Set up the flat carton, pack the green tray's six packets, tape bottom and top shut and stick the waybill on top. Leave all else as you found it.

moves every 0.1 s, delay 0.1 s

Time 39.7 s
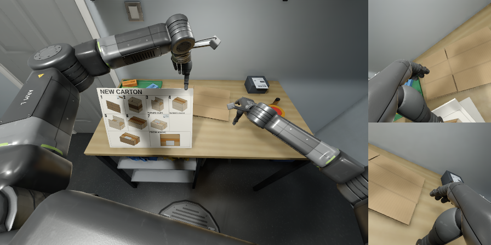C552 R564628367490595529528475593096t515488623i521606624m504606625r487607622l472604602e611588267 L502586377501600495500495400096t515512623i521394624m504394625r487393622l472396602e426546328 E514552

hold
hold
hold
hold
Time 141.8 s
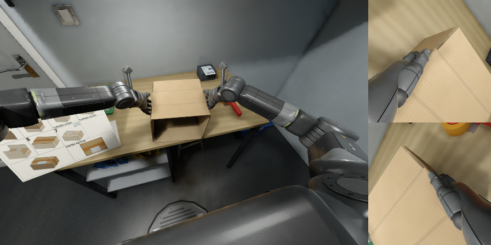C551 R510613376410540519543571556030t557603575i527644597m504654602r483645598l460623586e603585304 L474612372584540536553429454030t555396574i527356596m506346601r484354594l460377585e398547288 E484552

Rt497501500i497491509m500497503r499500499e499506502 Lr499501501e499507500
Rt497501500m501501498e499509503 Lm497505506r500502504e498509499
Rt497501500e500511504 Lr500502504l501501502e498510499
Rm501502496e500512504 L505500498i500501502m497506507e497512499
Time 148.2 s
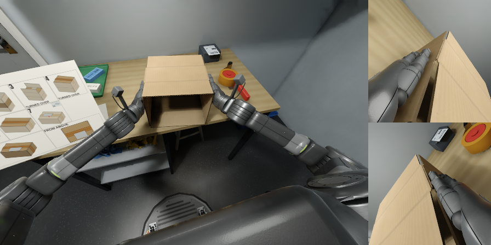C554 R512598365408513536538525589029t556604574i530643598m505653601r482645597l460623585e609600281 L475602361583513555556476421028t556396574i527357597m504348603r482356599l460377585e398603258 E484552

R494524494518499503500t498500500i496494506m500498504 L510515495518503498500t500500501
R494520494513498503500i495494507r500499501l500500501 L510512496514503498500m500502502r499501500
R492513495508498502500i494494507m499497504 L511509497509503498500r499501500
R491508496t498500501m498499502r500499502l500500501 L512506498t501500500m501503503r499501500
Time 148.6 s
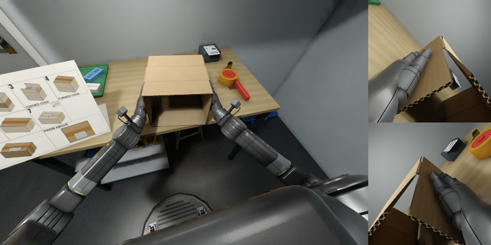C554 R512606364408500538538502592030t555604574i530644596m506655600r483646596l460623585e596618263 L475607360583500556556497417029t557396574i527357597m502349604r483357600l460377585e411619246 E484552

R490504496t499499501i493493508l501498502 L512504499t499500500m502503503r498502500
Rt499499502i493492508m497498503r499498503l501497503 Lt498500501r498502500
Ri492492508l501496504 Lm502503504r498503500
R491503497l499500499
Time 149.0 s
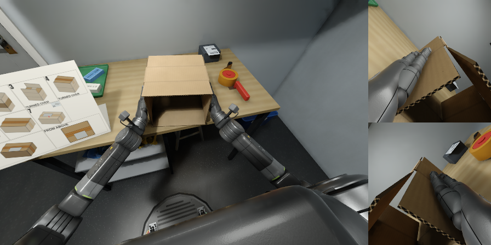C554 R512607363408500539539500592030t555604573i528644596m505655601r483646597l461622586e594619262 L476607360582498557557499418029t558396573i527356597m503347602r483355597l460376584e413620246 E484552

Rm498498502r498498502l499501498 Lt498501503m502503504r498500499
R490501496t499499502l499501497 L509500499t497501503r498502503l500502502
R491493496496496502500t499499503l499501497e512490513 L509493499498504499500t497501503m502504504
R492483496494496502500m499497503r498499501l499500497e522480522 L510483499496504499500t497501503i499500501m502503504r499503504l499502503
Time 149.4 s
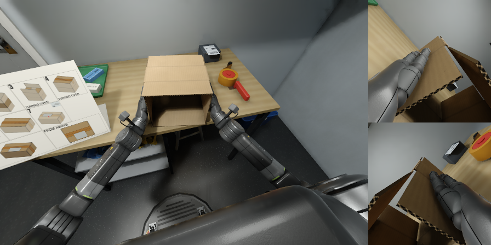C554 R512607363408500540540500592030t555604573i526644596m504654601r483646597l461622586e595618263 L476607360582498557557498418029t555396573i527356596m504347602r481355596l461376584e412619246 E484552

R492471498488496501500r499498502l499500497 L509470500490504498500t497501503r500503504
R492463500483496499500t500499502i497492508m500497504 L508463501484504498500t497501503r500501501e461452540
R492462501480496498500t500499502l500499500 L507462503481505498500i499502502m502503503r501501502l500501502e462443544
R492465501479497498500i498492508m501496505r501497504l500500499 L507467504480505498500i500503503m502504504l500502502e471443541
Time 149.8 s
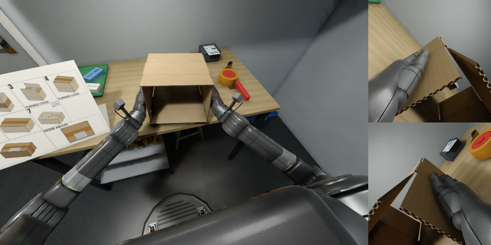C554 R512596364408506539540516590030t553604575i524644596m502655600r481646596l459623583e607603278 L476596360583505556556483419029t553395574i527356597m504346602r480355596l459376584e398604258 E484552

R492467501479497498500m502497504l501500502 L507469504480505498500i500502502m503503503r502502503l500502503e481446536
R492468500479496498500i499492508m502496505r501496504 L507469504480506499500i500500499r502503504l501503503e487448533
R492471501479496498500t501500501r501496504 L507472505480506498500t500500502r502503504l501501501e493452529
R492474502479496499500t502500500i499492508m502494506r501496504 L506475506480506498500m502502501l500501500
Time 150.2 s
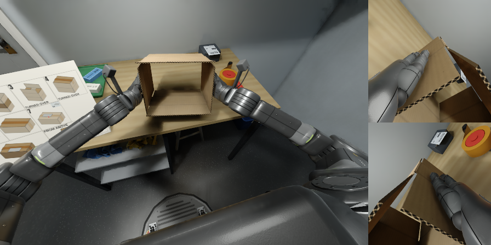C554 R512585366409519537541539582030t553604575i525643597m503655601r481646596l460623584e610587293 L475585363584518551554461426029t553396575i526357597m504348604r482356598l460377586e392584270 E484552

R491476503480497499500t503499500i500493508r501496504l500499502 L507478506480506498500m502502501l500502501
R491478503480497499500m502495505 L507479507479506498500t501501501m502502500
R491480503479497500500t503499500m502496504r501496504l500500501 L507482507479506497500r501502503l501503503
R491482504479497500500i499493507r501496504 L506484507480506497500t502501501m502501499l501502503
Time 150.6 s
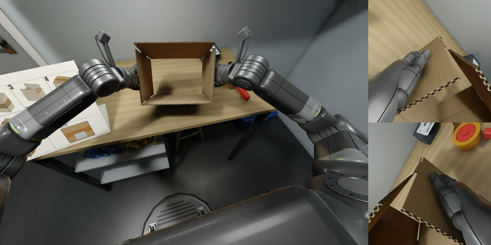C554 R512578368410531531544559568029t555604575i526643597m504653602r482644597l460623586e605580303 L475578366586530542551440438029t554396575i526357597m505347603r482355598l460377584e393570278 E484552

R491486504480497501500t502499500i499494506r501497504 L506488507480505497500m501502500r501502502
R491488504480497501500t503499500l500501498 L507490508480505498500t502501501m501499498r501506506
R492492505479497501500t502499500i499493507r500497504 L508493508480505498500t502501501m500498498r501506505l500502503
R492494505480498501500t501499500 L508496508480505497500t502501501m500497497r501503502
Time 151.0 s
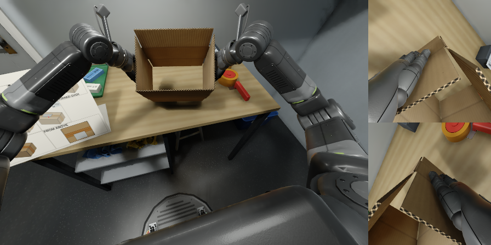C554 R511574371411540521545575549030t557604574i527644597m505654601r483645597l460623586e597576312 L474574369587539530549425456029t555396575i526357596m506347600r483355598l460377585e400561285 E484552

R491498505480498501500l500501499 L507499508480504497500t501501501m498500502r501503503
R491500505480498501500t501499501r499497503 L507502508480504497500t503502501i500501502r500504504l500502502
R491503506480498502500t502499501m500496505l499502498 L508505508480503497500t500501501r500502503l500501501
R492506506481498502500t503498501l499502498 L509508507481503497500t503502501i501501502r500504505l500502501
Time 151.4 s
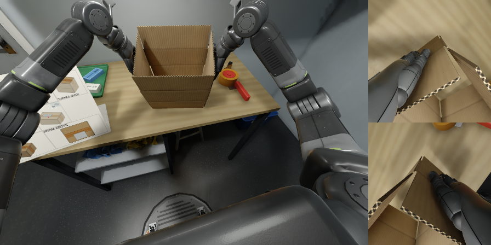C554 R511574373412545512547584529030t556604574i527643597m505653602r483644598l461623586e591573316 L474574372588544518547416474030t555396574i526356596m505346601r483355597l460376584e408556290 E484552

R492509505482498502500t500499501 L509511506482503497500t502502502i501501501l500503503
R491511503483498502500m500496504 L509513505484503497500
R491513501488498502500r499498502l500499500 L509515502488502497500l500503504
R491513500492499503500t503498501l500499501 L510515500492502497500m499501502
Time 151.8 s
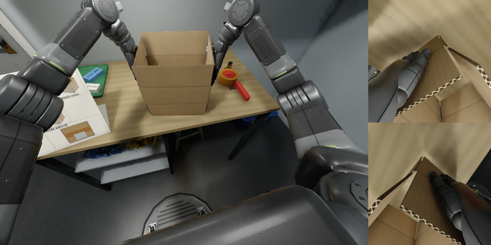C554 R511579376412548499548588505029t556604574i527643597m505653602r483644598l460624584e583571321 L474579375589546504546411497030t555396574i527356596m505346601r483355597l460377585e425550297 E484552

R491508499 L510510498i500501501l499503503
Rm499496504 L510504497
Rt504498501
Ri498493507r498498503 Lt503502502m500501501
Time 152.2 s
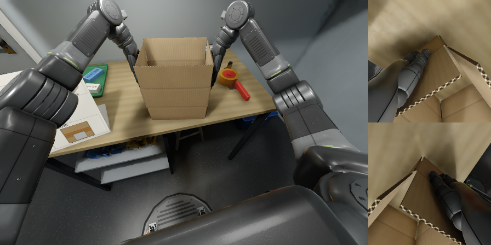C554 R511583376412548497548588501030t556604574i527643597m505654601r483645598l460623585e582572321 L474582376589546502546411502029t555396574i527356596m504346602r483355598l460378586e428550298 E484552

Rt503498502m499496505
R491498489t502498502m499495505 L510500498t503503503m500501500r500503503
R491497474t501498502r499499501 L511500499m500501501
R490497460t500499502r499498502 L513500500i500501501m501500499e510496502
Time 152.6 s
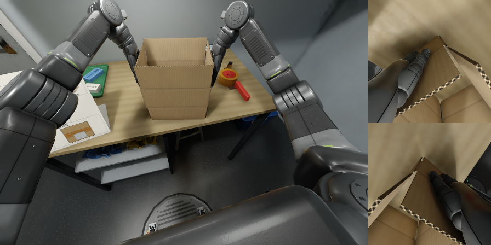C554 R511583374412548497548588501030t556604574i526643597m504653602r482645598l460623585e584573320 L474582376588547502547412502029t556396574i527357597m504347603r482356598l460378586e429550298 E484552

R489497452500498503500t501498502m500495506e518510488 L516500500l500502502e512494502
R488497450m500496505r500499501 L518499500i500501501m500500498r499502503
R486497451t499499502i500493507m501495506r500498501 L519499500t501502502i500501502m500500498
R485497455t501499502r501498501 L518499500m499499497r499502502l500502502
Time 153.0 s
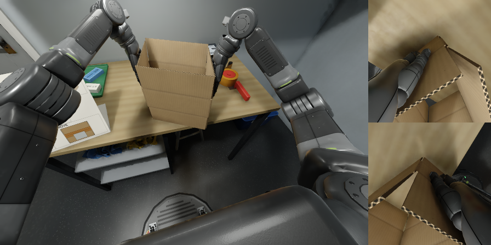C554 R509582357413548497548587500029t554604574i525643597m503653602r481645597l460623585e591576315 L476582377588547502547412501029t557396574i527357597m505347603r483356598l461378586e433547299 E484552

R486497461t500499501i501493507r501498502 L518500500500501497500i500500501m499498496l499502502
R488497472t499500501i502494507m503496505 L515500499m498498495
R492498485t498500501i503494507r501499502 Lt501501502m498497493
R497497504t500500501i504494506m504496504r501501500 L504500496t497500502i500500499m499497494r498501501l499501502
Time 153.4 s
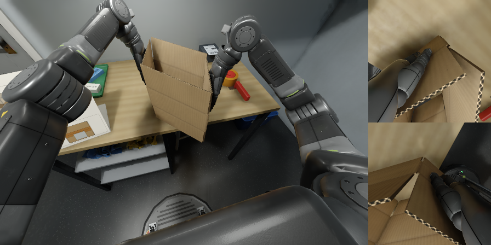C554 R506582344412548496548588500028t552604575i524643598m503653603r481643599l460623585e593578314 L480582378589546501546411500032t559398575i527357598m504346601r483356598l461379586e438546299 E484552

R501498523t499500500m503497503r501501499 L498500495m500500501e489501499
R504498538t503500499i504495505m502500500r500501498 L493500495i499504503m501500502l499500500e485500498
R505499546t503500498i503497503m501498501 L492500494t499499500i499499498m501503504l499499498e484500498
R505499549t504500499i503498502m500501499r500501499 L492500493t499499499m501502503r499500500
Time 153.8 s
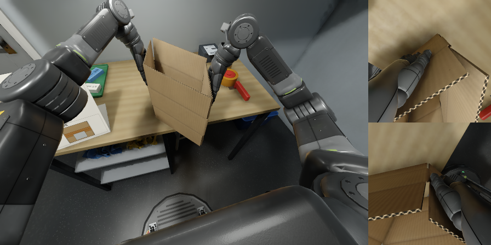C554 R507582351412546495546589500026t552604576i526640601m506650606r482644599l460623585e591577315 L479582378589545501545411500032t556398576i527358599m504344599r482356599l460379588e434546299 E484552

R504499550i503499501m499501499 L494499491t499498498i499498496r501499499
R501499548i502498502m499503497 L497499488i499498496r501498498l500499499
R498499545i502499501 L500499484i499498496
R497499534i500501498m500501498l501499501 L501500484i499498496
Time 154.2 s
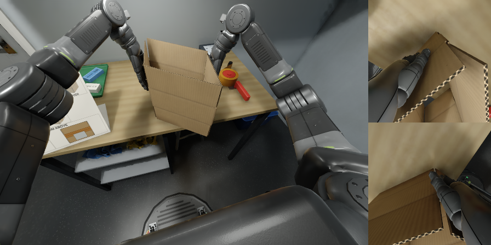C554 R509582373412546494546589500027t556604575i529639602m504654602r482646596l459624584e582572321 L476582374589545501545411501029t556396574i527357598m505346602r482356598l459377585e424547297 E484552

R497498519i498504495 Lt500501501i499499496
Ri498504495m501499501
L505499497t499501503i499501498
Rr502497504l502497504
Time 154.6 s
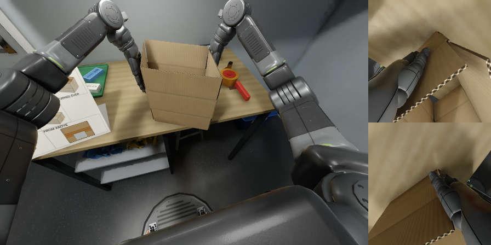C554 R509582380412547494547588501030t556604575i527642597m504655599r481647594l459625582e579570323 L476582372589545502545411501030t558396572i526356595m505346602r482355597l460377585e420548296 E484552

Rm501498503l502496505 Li501501503
Rm501497504r502495505 Lt497501504i501500502
R497498498m501496504r502495506 L503500498i501501503
R504498494r501495506l501495506 L496500503t498502504
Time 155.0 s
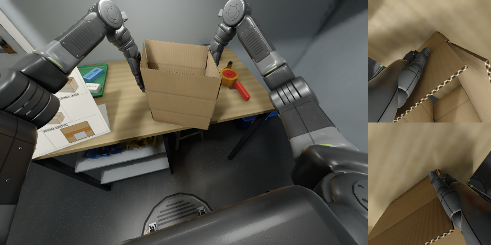C554 R509582380412547495547588501030t556604575i527643597m504655600r482647595l460625582e579570323 L476582372589545502545411501029t557395573i526356596m505346602r482355597l460377585e420548296 E484552

R512498489m501496504r501495506l501495506 L488500506t499502504
R518496486505501502500m500497504l501496505 L483498504504501499500t498502503i501500500
R519494484509501502500m500500501r500499500l500501499 L481495498509500499500t499500500
R517490482515500501500m499502498r499502497l499502497 L482491490515500500500t500499498
